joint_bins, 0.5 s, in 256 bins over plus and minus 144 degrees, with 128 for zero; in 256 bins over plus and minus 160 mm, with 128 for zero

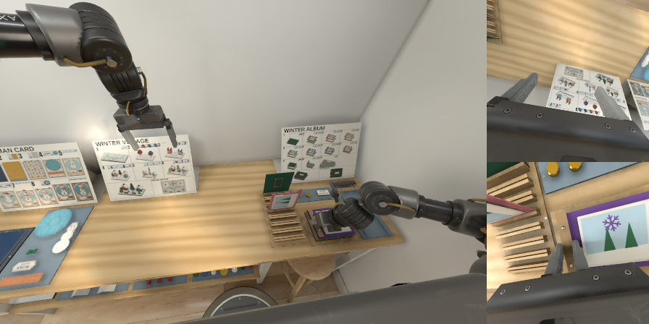R joints 40 67 -71 126 -56 -39 -49, 382 -350 53, 31 11 -94, 0 -99 -12, 19. L joints 124 22 -120 91 -75 31 154, 563 220 379, 0 0 -100, 0 100 0, 110. Torso joints 802. Base. Camera 130 -10 713, 69 -9 -72, -13 -99 0

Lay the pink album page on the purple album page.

127 129 128 128 130 129 126 78 128 128 128 128 128 128 128 255 128 128 128 128
